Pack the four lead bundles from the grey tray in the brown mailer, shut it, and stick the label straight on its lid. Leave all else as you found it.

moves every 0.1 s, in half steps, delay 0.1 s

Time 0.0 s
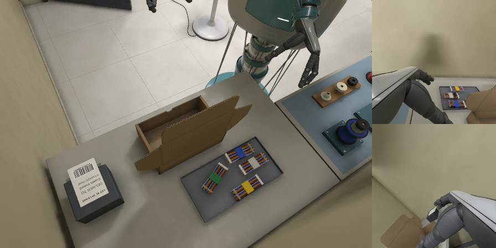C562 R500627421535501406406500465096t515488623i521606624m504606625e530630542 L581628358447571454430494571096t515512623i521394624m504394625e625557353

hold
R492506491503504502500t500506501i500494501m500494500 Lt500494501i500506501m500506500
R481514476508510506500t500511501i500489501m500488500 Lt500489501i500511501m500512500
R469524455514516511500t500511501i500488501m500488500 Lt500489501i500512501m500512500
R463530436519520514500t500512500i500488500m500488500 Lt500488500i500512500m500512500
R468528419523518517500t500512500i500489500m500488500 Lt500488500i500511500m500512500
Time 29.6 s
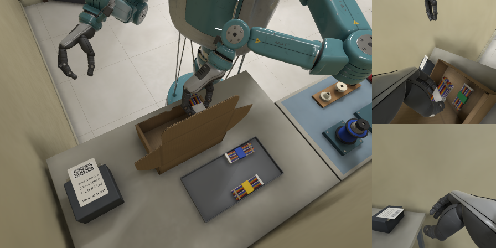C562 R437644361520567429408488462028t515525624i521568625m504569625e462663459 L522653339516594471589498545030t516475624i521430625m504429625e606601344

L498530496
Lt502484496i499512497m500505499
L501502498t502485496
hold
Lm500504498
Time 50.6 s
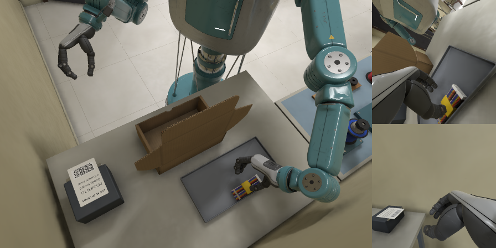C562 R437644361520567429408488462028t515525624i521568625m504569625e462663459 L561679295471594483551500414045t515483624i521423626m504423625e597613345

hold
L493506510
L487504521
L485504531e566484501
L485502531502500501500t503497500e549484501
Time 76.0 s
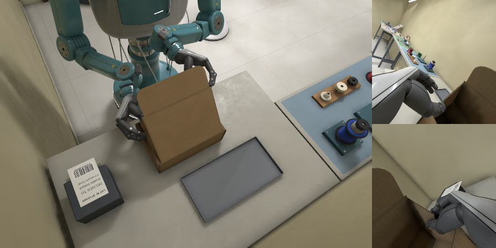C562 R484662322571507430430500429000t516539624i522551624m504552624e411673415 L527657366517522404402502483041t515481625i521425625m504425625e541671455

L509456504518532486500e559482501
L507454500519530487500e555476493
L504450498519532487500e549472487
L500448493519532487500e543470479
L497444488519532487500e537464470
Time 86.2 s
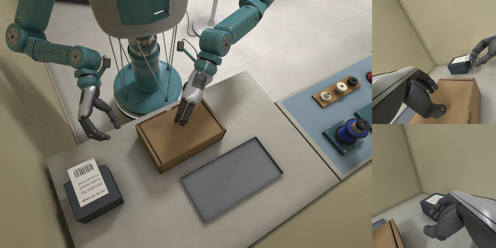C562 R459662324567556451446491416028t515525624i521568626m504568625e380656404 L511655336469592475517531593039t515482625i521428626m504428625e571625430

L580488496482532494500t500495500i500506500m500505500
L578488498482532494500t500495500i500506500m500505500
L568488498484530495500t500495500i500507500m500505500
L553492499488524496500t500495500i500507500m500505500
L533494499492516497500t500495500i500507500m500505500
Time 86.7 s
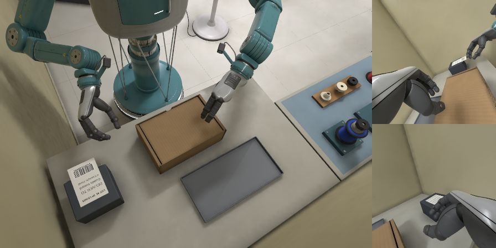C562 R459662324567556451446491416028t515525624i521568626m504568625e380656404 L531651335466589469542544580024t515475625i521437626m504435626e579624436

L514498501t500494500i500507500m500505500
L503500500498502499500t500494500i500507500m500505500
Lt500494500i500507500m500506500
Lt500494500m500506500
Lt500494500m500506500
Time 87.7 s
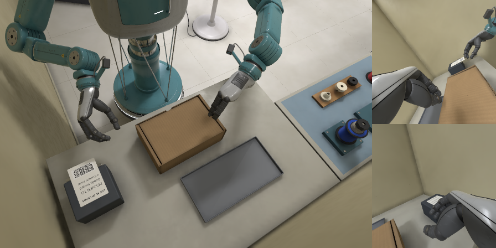C562 R459662323567556452449487415028t515525624i521568626m504568625e379656404 L533651335465588469546545576000t515460625i521448626m505449625e579625437

R490496470471476523500e497512520 Lt502483492i499513494m500506497
R480496466463474530500e495516524 Lt501487495i499509497m500504499
R473498465456474537500e495518526 L500500500t501497499i499503499m500501500
R464500468450476540500e496518529 Lt500499499i499502499
R454502471448478544500e496516532 Lt501499499
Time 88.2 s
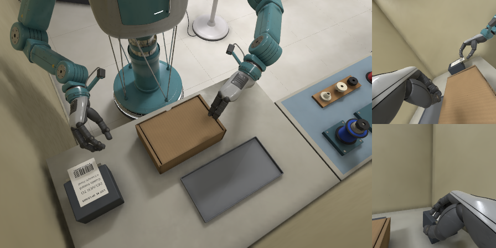C562 R455661315563558448477450416028t515525624i521568626m504568625e379660409 L534651335465588469546545576000t515458624i521449626m504451625e579625437

R448504476448482544500e496516532 Li500502499
R445506484448488544500e497516530
R447508491452492539500e499514529
R451510496458494534500 Lt500497499
R458508499467496528500
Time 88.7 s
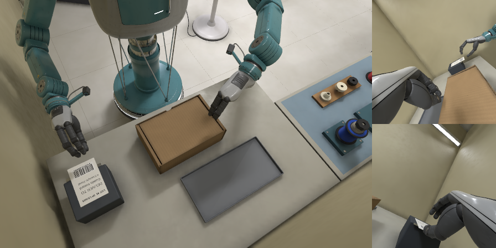C562 R441662309549552430512417446028t515525624i521568626m504568625e378663417 L534651335465588469546545576000t515459624i522449625m504451625e579625437

R472506501477498521500
R484502501487500511500 L500500500
R494502501495500504500
hold
hold
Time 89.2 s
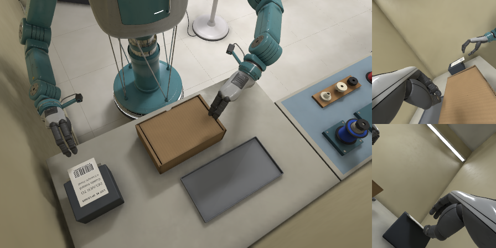C562 R435663309544547423523412459028t515525624i521568626m504568625e378665420 L534651335465588469546545576000t515459624i521449625m504451625e579625437

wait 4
R511508486
R519516471t500503500i500497500m500497500
R519520467t500504499i500497499m500498499 Lt501497499i499503499
R515520469t501514497i500491498m500495499
R515518473t500501500i500499500m500499500
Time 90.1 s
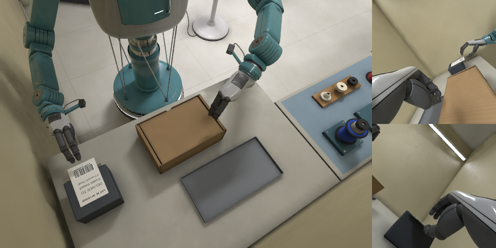C562 R438665305544547423523412459024t515527624i521566625m504566625e382666416 L534651335465589469546545576000t515459624i521449625m504451625e579625437

R513514475t501507499i500495499m500497500
R511508486t499495502i500502501m500500501 Li500502499
Rt500503499i500497499m500498499
Rt499496501i500503501m500501500
Rt500500501i500499501m500497500
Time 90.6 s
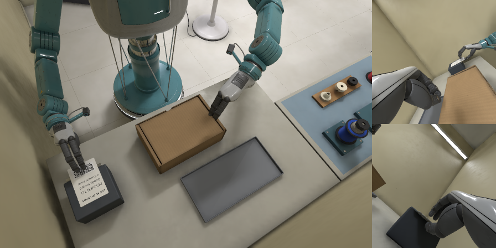C562 R441668300544547423523412459015t515533623i521562624m504563625e388666412 L534651335465588469546545576000t515459624i521449625m504451625e579625437

Rt500501501i500498501m500496501
Rt500503500i500496500
Rt500505500i500494500m500495500
Rt500504500i500495500m500495500
Rt500504500i500495500m500495500
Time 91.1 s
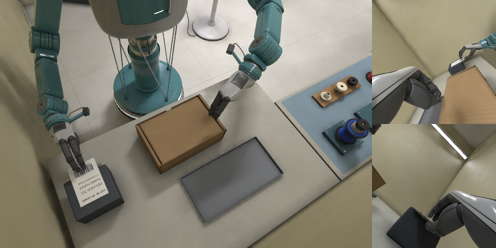C562 R441668300544547423523412459008t515535624i521558626m504558625e388666412 L534651335465588469546545576000t515459624i521449625m504451625e579625437

Rt500504500i500494500m500495500
Rt500504500i500494500m500495500
Rt500504500
Rt501510496i499492496m500496497
Rt502522490i499486492m500493495
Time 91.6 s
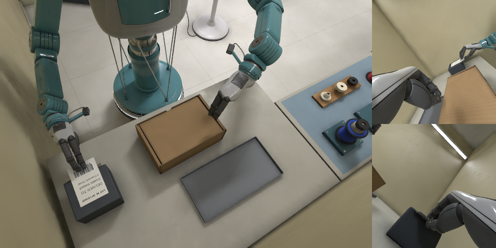C562 R441668300544547423523412459000t515538625i521553626m504553626e388666412 L534651335465588469546545576000t515459624i521449625m504451625e579625437

Rt504531484i498480489m501490494
Rt504528485m501490494
Rt503527487m501489495
Rt503526487i497479490
Rm499489494
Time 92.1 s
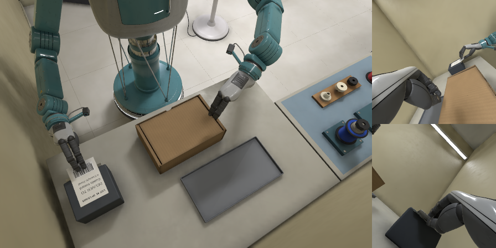C562 R441668300544546423523411460000t516542623i522552625m506553625e388666412 L534651335465588469546545576000t515459624i521449625m504451625e579625437

Rm499489494
hold
R498496503
R495480506
R493462510
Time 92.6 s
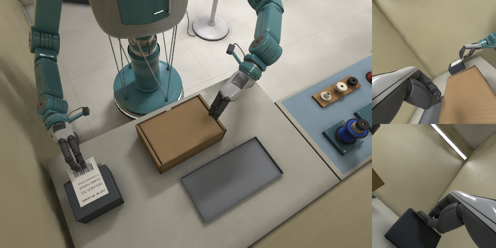C562 R441667300544547423523412460000t515542623i521552625m503552625e388666412 L534651335465588469546545576000t515459624i521449625m504451625e579625437

R492446511
R495434506
R500420500
R514416505
R538426516
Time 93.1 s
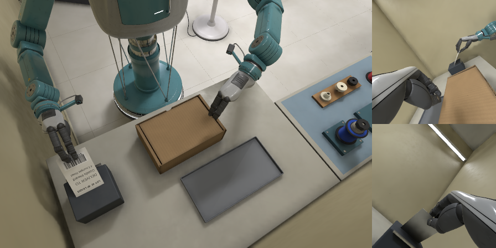C562 R440651301544547423523412459000t515543623i521552625m503552625e378659410 L534651335465588469546545576000t515459624i521449625m504451625e579625437

R563450529
R582478538500498500500
R592496543
R596500546e553530499
R596500546
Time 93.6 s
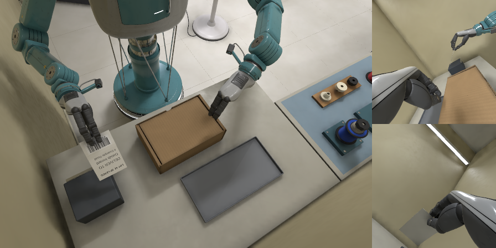C562 R459642310544547424523412459000t515543623i521551625m503552625e381659406 L534651335465589469546545576000t515459624i521449625m504451625e579625437

R594500544500498500500
R594500544
R596500546
R594500547i498479488
R593500546500498500500e576520511
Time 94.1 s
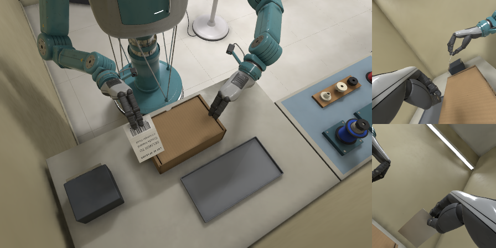C562 R483642322545547424524412459000t515543623i521552625m503552625e398666407 L534651335465589469546545576000t515459624i521449625m504451625e579625437

R592500543e576514511
R592500543e568506505
R580500539e551498495
R560500529e531492485
R535500516e515492486
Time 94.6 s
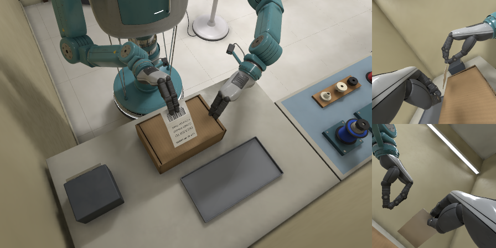C562 R506642333545547424524412460000t515543623i520552625m503552625e416669409 L534651335465588469546545576000t515459624i521449625m504451625e579625437

R515500506
R503500502
hold
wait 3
R498502499
hold
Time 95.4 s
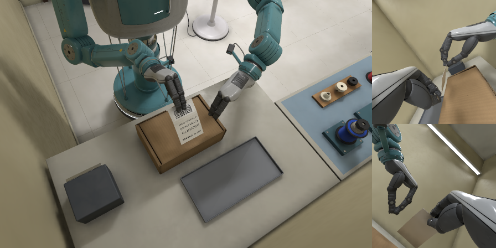C562 R509642335545547424524412459000t515543623i520552625m503552625e419668407 L534651335465588469546545576000t515459624i521449625m504451625e579625437

hold
hold
R500514503499500502500e490498497
R498528506498500503500e481498496
R497534508t503524488i499479489m502489494e482504504
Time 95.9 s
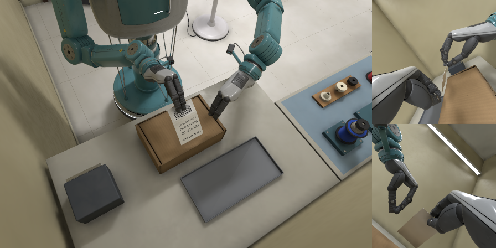C562 R509643335545547424524412460000t515543623i520552625m503552625e418668407 L534651335465588469546545576000t515459624i521449625m504451625e579625437

R496536509500500503500 L497502498
R495534514506500505500 L486508489
R491530516512500507500e489508514 L471516479
R488528516516500509500 L452526464500502500500
R491530513519500511500 L439532455
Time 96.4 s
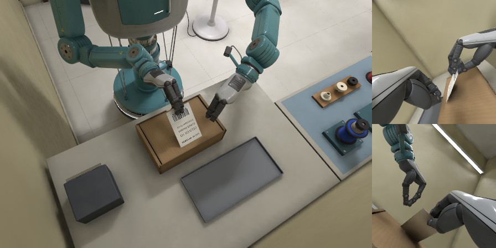C562 R507652338543551426528414457000t515543623i521551625m506552625e414670410 L531653333465588469546545576000t515459624i521449625m504451625e576626435

R494532508524500515500 L439536455
R498530503525500516500 L450536463
R502526501524500515500 L468536476500500500500
R503524500521498513500 L481536486
R503514500514498508500 L492532494
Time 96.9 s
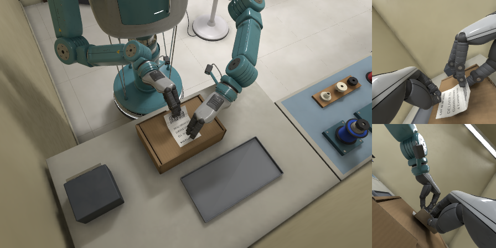C562 R506660340536570438537428441000t515543623i521551625m506552625e413668406 L517661324465588470547545576000t515459624i521449625m504451625e561629425

L497524500
L496518509t501494498i500506498m500502499
L490516517t502484493i499514494m500506497
L484514525t502489496i499513495m500505498
Rt503518492i499484492m499491495 L483514530i498509496m500504498e527504517
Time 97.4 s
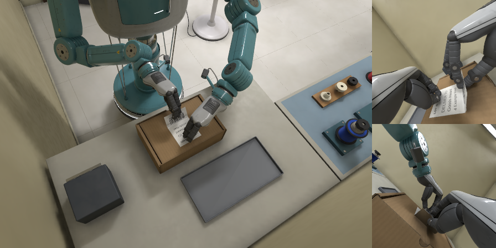C562 R506662340534574442540433437000t515543623i521552625m506552625e414667405 L516665324465588468547546576000t515456623i522450625m504450625e560631426

R501500498t501506498i500494498m499497499 L484514528t502489496e524500515
Rt500499500i501500500m500501500 L487514525t502488496i496509496m501505498e519502511
Rt500499500i502501500 L490514517t503487495
Rt500498500i500502500m501502500 Lt503486495i498512495
R501498498t500498500i500502500m501502500 L498514506503502500500t504485494i499514494
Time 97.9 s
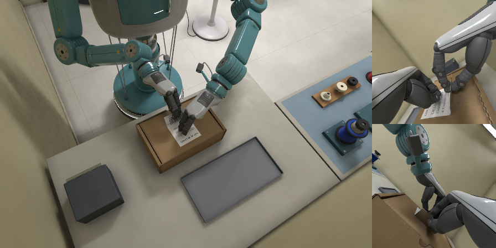C562 R506662340534574442540433437000t515541623i521553625m506553625e414667405 L512665329465588468547546575000t514455623i521449625m504450624e566631429

R500496500t500494500i500507500m501507500 Lm500506497
R499492502t500491501i500507500m499506500 Lt504484493i498515494m500507497
R496490505t501491501m498505500 Lt504483492i498515493
Rt501493501 L500512503t504482492i499516493
R498494503 Lt504481491i498516492m501507497
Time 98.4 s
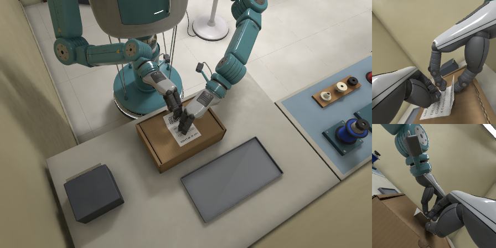C562 R506661340534575443540433437014t515531624i521560625m506560625e414667404 L512665330464588468547546575000t513455623i521450626m503450624e566632429

Rm499501500 Lt504482491
Lt505482491i497514493m502508497
Rt500502499 Lt506481490m502508496
R499498502 Lt505480490i497514493
R498498503t500503499 Lt505479489i496515492
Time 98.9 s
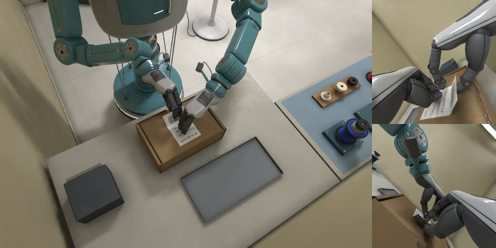C562 R506661341534574442540433437019t515528625i521561625m504561625e414667404 L512665330465588468547546575000t514452622i523453624m504450624e566632429

R495498506t499503500 L499510502t504482491i497513493
R493498510t499503500 Lt503490495i498508496m499505498
R491496516t499503500 Lt502498498i500503499m499502500
R487496521t500503499 L502510501t501506500i502498501m499499501
R487494525 Lm500499502
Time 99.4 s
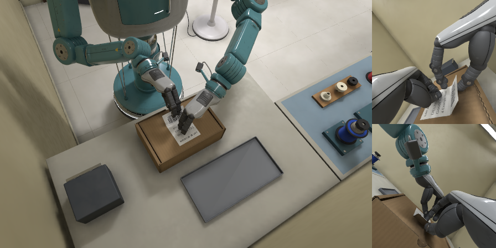C562 R504661342534574442540433437016t515530625i521561625m504561625e412667405 L512665330464588469547546575000t513452621i522453624m503450624e566631429

R485494527t500503499 Li500498501
R489498519t500501500 Lt500503501m499498502
Li501498501
hold
hold
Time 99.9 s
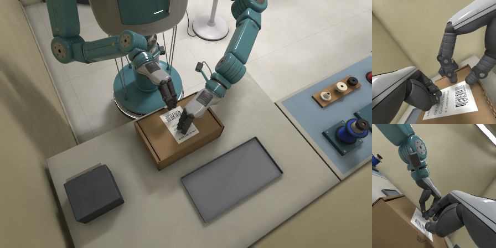C562 R502660347534574442540433437013t515533624i521561625m504561625e410669408 L512665330464588469547546575000t513457621i524450626m503450625e566631429

Li500501500
Lm500499501
Li499501500
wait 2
R489494494t500494500i500506500m500506500e489494492 L497512510
R473484490t500488500i500512500m500512500e475490487 L491512523m500499501
R453472486t500487500i500513500m500512500e460484483 L482512531t500495499i499504498m501502499
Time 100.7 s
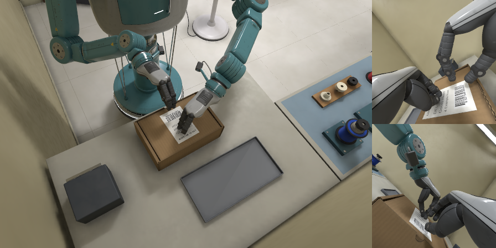C562 R500659347534574442540433437018t515530624i521563625m504564625e409668407 L512665331465588468547546575000t513458622i523451625m503448626e566631429

R439462482502500501500t500498500i500501500m500501500e450478480 L480512535t503483494i498511495m501508497
R432454475505502504500t500498500i500502500m500502500e447466468 L480512535t505473488i497518491m502512494
R432450467509500504500t500494500i500506500m500506500 L480510535t506474487i497516491
R439448465512500507500t500491500i500509500m500509500 L480512535i498512493m502512494
R447452468514500508500 L481510533t507479489i499512493
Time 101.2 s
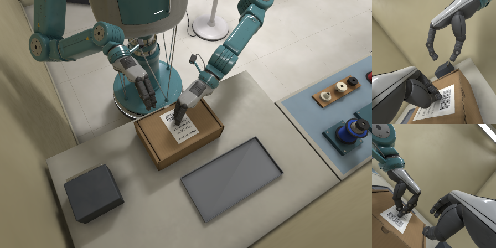C562 R484648341532578446542437434040t515520624i521574625m504575625e397661400 L507665338465588468547546575000t511451620i520458622m503447626e571631433

R461464476511500508500 L482510531
R473476483508500506500 L486510529t508479489
R486488489 L490510520t508479489
Lt507482491i500510494m504511494
Lt505489495i501505497m503509496
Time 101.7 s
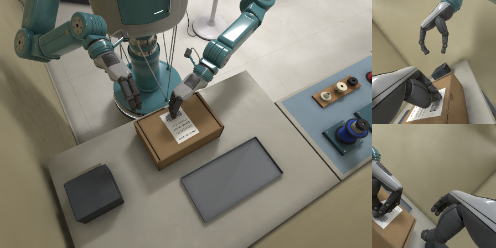C562 R476641336528583452545444430049t515515624i521579625m504579625e391653393 L503665344465588468547546575000t511450620i520458622m501448626e574632436

R501500498 Lt504497498i502500500m503506497
Lt502504501i502495503m501504499
L498498503t501506502i500493503m501503499
L499478504e507484498
L510454510t501506502i501495502m500501500e519472504
